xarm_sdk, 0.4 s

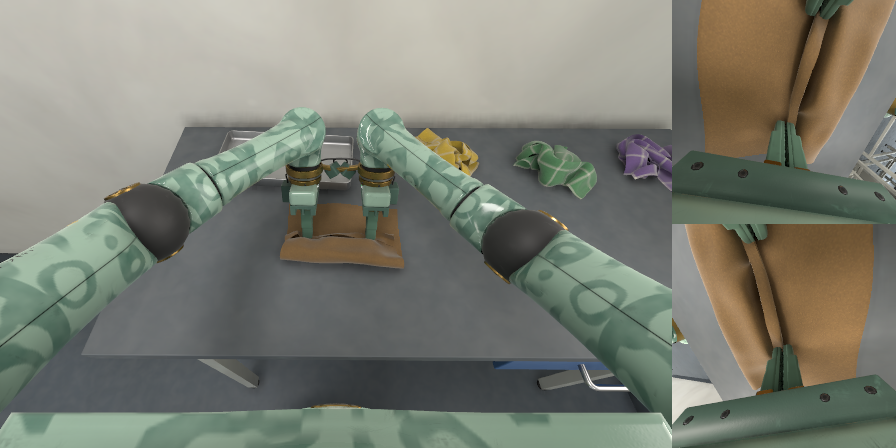R 475 -73 879, -37 1 -93, 93 -3 -37, 2. L 480 61 877, -37 1 -93, -93 2 37, 2. Base. Head 0 55. Camera 120 0 1418, 57 0 -82, 0 -100 0
right.set_servo_cartesian([475.2, -73.3, 878.5, -158.0, -0.1, 88.3])
right.set_gripper_position(18)
left.set_servo_cartesian([480.2, 60.8, 876.7, 158.3, 0.0, -91.2])
left.set_gripper_position(14)
base.move(0.0, 0.0, 0.0)
head.move(0.0, 55.0)

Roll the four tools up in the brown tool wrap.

right.set_servo_cartesian([474.9, -73.4, 877.8, -158.0, -0.1, 88.3])
right.set_gripper_position(24)
left.set_servo_cartesian([480.1, 61.3, 875.9, 158.2, 0.1, -91.3])
left.set_gripper_position(22)
base.move(-0.2, 0.2, 0.0)
